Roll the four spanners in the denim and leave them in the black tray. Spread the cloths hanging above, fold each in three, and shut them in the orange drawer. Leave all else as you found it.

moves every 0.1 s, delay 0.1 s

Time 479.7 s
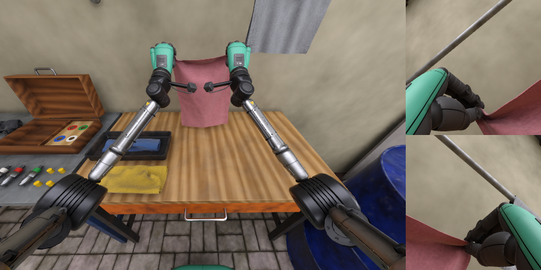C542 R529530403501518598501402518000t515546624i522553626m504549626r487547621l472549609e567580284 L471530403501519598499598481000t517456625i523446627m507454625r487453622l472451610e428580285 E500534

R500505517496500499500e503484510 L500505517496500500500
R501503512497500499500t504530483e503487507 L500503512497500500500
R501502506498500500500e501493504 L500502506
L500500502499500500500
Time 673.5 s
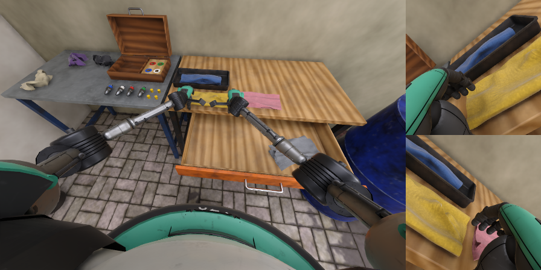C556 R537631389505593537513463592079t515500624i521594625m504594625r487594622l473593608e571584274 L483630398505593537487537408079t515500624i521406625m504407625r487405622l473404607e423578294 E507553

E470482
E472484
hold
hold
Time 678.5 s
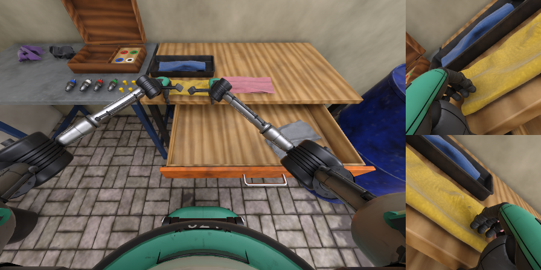C557 R513616384501596528501472596065t515507624i521587625m504587625r487587622l473589609e566582281 L458615387500596527498527404072t515497625i521410626m504411625r487410622l473409608e408570281 E500549

hold
hold
Lt500498499
hold
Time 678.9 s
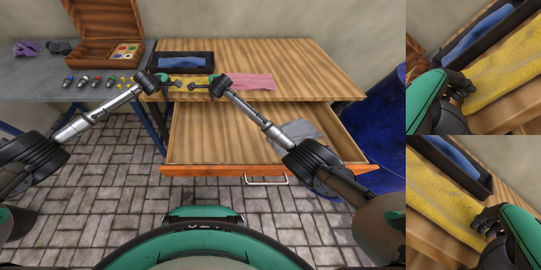C558 R513614383501596528501472596065t515507624i521587625m504587625r487587622l473589609e566581280 L458613386500596527498527404072t515497624i521410626m504411625r487410622l473409608e407570280 E500549

Lt500497500
hold
R500501499 L500501499499500500500t500498500m500499500r500499500l500499500
R500502497499500501500 L500502498498500500500t500499500
R500503497498500501500 L500503498498500499500m500499500
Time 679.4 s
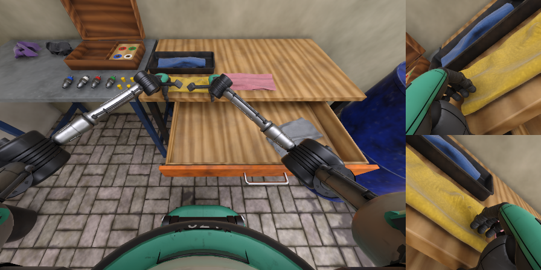C558 R513614383501596528501472596065t515507624i521587625m504587625r487587622l473589609e566582280 L458613386500596526498526404071t515496624i521410626m504410625r487410622l473408608e408570280 E500549

L500502498i500500499
R500503500 L500502499499500500500t500501501m500500501
hold
Lt500501500
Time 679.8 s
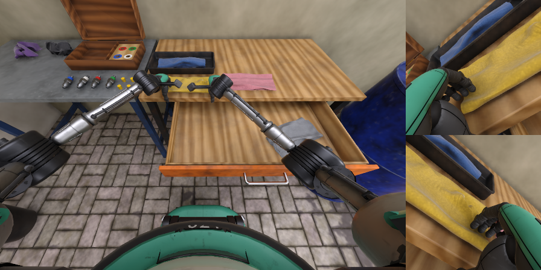C558 R513615383500596527502473596066t515507624i521587625m504589625r487587622l473589609e566582280 L458613386501597525498525403073t515496624i521409625m504408625r487409622l473408608e407570280 E500549

Lm500502501
Rm501497501 Li500500501m500502500
hold
L500502500i500501501
Rm501497500 Lm500502500
hold
Rm500496500
Rt500501500m500497500l500499500 Lt500499500i500499500
R500503498t500502500m500499500r500496500l500496500 L500502498500500500500t500497500i500503499m500504500r500503500l500502501
R500502496500500500500t500507500i500497500m500498500r500495500l500495500 L500502496501500500500t500497500r500504500l500503501
R500502495501500499500t500503500m500497500r500498500l500498500 L500502495502500500500t500495500i500504500m500505500r500504500l500505501
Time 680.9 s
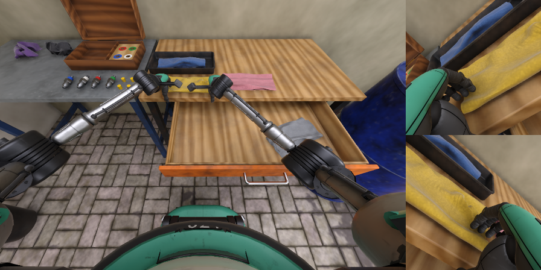C558 R513614383500596527502473596065t515508624i521587625m504589625r487586622l473587609e566582280 L458613386501597525498525403072t515496624i521409626m504409625r487409622l473408608e407570280 E500549

R500502496502500499500t500503500i500495500m500494500r500498500l500499500 L500502495502500500500t500496500i500505500m500505500r500504500
R500502496503500500500t500503500i500495500m500495500r500496500l500497500 L500501496503500500500t500495500i500506500m500505500r500505500l500505500
R500502496503500500500t500504500i500495500m500495500l500496500 L500501496503500500500t500495500i500505500m500505500r500505500
R500502495504500500500t500504500i500495500m500495500r500495500l500495500 L500501495503500500500t500495500i500506500m500505500r500505500l499504500
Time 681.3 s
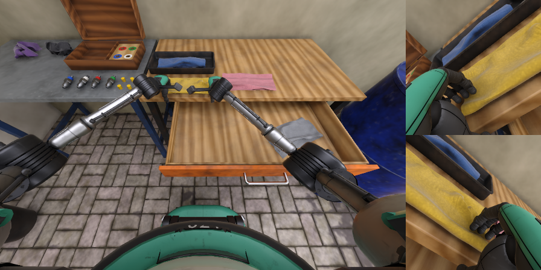C558 R513614381501595531501469595056t515513624i521582625m504586625r487582622l473583609e568583278 L458613384501596529498529404062t515491624i521415625m504413625r488415622l473414609e406571278 E500549

R500502495504500500500t500504500i500495500m500495500r500496500 L500501495503500500500t500496500i500505500m500505500r500504500l499503500
R500502495504500500500t500503500i500495500m500490500r500495500l500496500 L501501495504500500500t500496500i500505500m500505500r500505500l500504500
R500502495504500500500t500503500i500495500m500494500l500497500 L501501495505500500500t500496500i500505500m500505500r500505500l500504500
R500502495505500500500t500503500i500495500m500495500r500495500l500495500 L500501495505500500500t500496500i500505500m500505500r500505500l500505500
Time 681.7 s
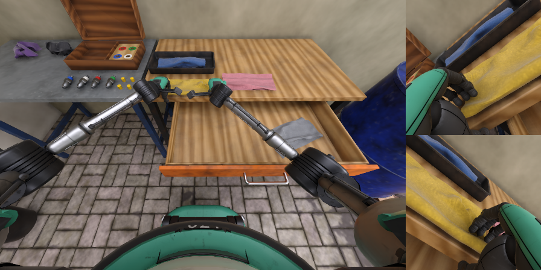C558 R513615380501593537502463593047t515517624i521578626m504581625r487576622l473578609e569585276 L458613382500594534498534406051t515485624i521420625m504418625r488421622l472419609e404572275 E500549

R500503495506500500500t500504500i500494500m500494500 L499501495505500500500t500496500i500505500m500506500r500504500l500505500
R500503495507500500500i500494500r500495500l500495500 L500501495506500500500t500497500i500505500r500505500l500505500
R500502495507500500500t500504500i500494500m500494500 L501502495507500500500t500497500i500505500m500506500r500504500l500504500
R500503494508500500500t500504500i500494499m500494499r500496500l500496500 L501502495509500500500t500496500i500505500m500505500r500505500l500505500
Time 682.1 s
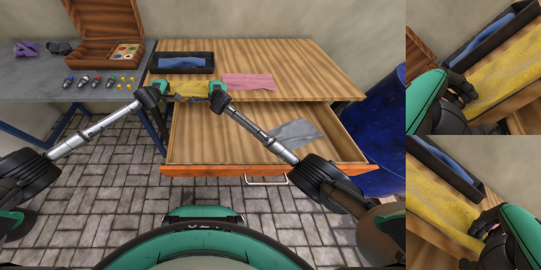C558 R513615378501589545501455589038t515521624i521572626m504576626r487571622l473572609e571588272 L458613380500591542498542409041t515481624i521426625m504423625r488427622l473426609e403574272 E500549

R500503494510500500500t500504500m500494499 L500501495509500500500i500505500m500505500
R500503496508500500500t500504500i500496500m500494500 L500501496507500500500t500496500i500505500m500506500l500502500
R500502498m500495500 Lt500496500m500506500
Rt500503499i500498499m500498499r500497500l500497500 Lt500496499m500502499r500504500l500504500
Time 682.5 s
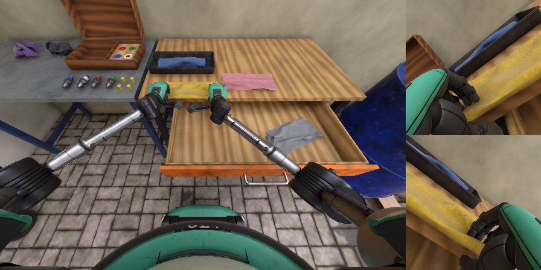C558 R513615377501583556502444583028t515526624i521568625m504571626r487567622l473569609e571591268 L458613379500585552499552415032t515477624i521431626m504429626r488432622l473430609e402578268 E500549

Rt500510497i500493498m500496498r500495500l500495500 L500501500t500489497i500507498m500504498r500505500l500505500
Rt500501500i500497500m500498500r500498500l500498500 Lt500499500i500502500m500502500r500501500l500501500
Rt500504499i500495499m500496499r500497500l500497500 Lt500496499i500504499m500503499r500502500l500502500
Rt501508498i500493498m500495499 Lt500494499i500505499m500504499r500502500l500502500
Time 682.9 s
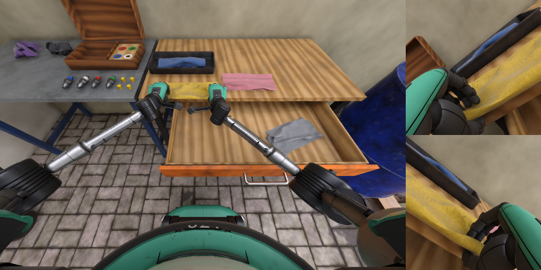C558 R513615376501583556502444583020t515533623i521565625m504569625r487563622l472565609e571591268 L458613379500585553499553415021t516469623i521435625m504432625r488436622l473434609e402578267 E500549

Rt501508498 Lt500495499i500504499r500503500l500503500
Rt500503499i500495499m500497499 Lt500499500
Rt499498501i500497500m500498500r500499500l500499500 Lt500501501i500502500m500502500r500502500l500502500
Rt499496501i500498500 Lt500503501i500501500
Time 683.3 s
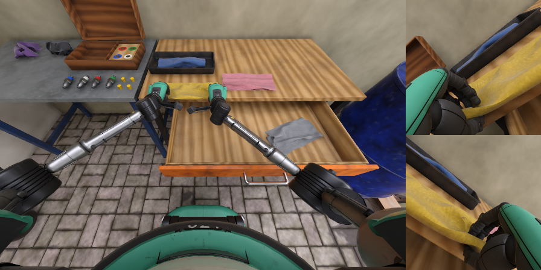C558 R513614377501583556502444583012t516538622i521563624m504566625r487561622l472563609e571591268 L458613379500585553499553415016t515466623i521436625m504434624r488438622l473436609e402578267 E500549

Rt499495502r500499500l500499500 Lt500503501
Ri500499500r500499500l500499500 Lm500502500r500501500l500501500
Rt500497501m500499500 Lt500502500
Rr500499500l500499500
Lt500501500
R500503499501500500500t500499500m500498500 L500502499502500499500t500497500i500502500
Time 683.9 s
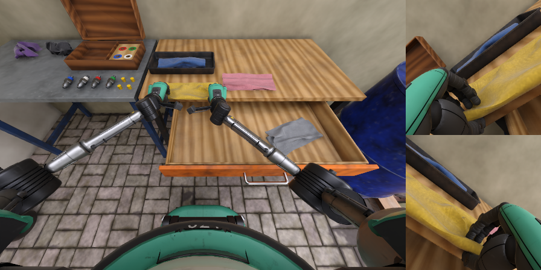C558 R513614376501583556502444583018t515532624i521563625m504567625r487560622l472561609e571591268 L458613379500585553499553415020t515470624i521436625m504434625r488440622l473438609e402578268 E500549

R500503498503500500500t500499501i500501500m500499500r500503499l500503500 L500502498504500499500t501492498i500505499m500504499
R500503497504499500500t500498501m500498500r500502499 L500502497506500500500t501487497i500507498m500505499
R500503496505499500500t501507498i500496499m500497499r500499500l501500500 L500502496506500500500t501488497i500508498m500506499r500501500l500501500
R500502496506500500500t502516495i499490498m500494498l500498500 L500502496506500500500t500495499i500505499m500504500
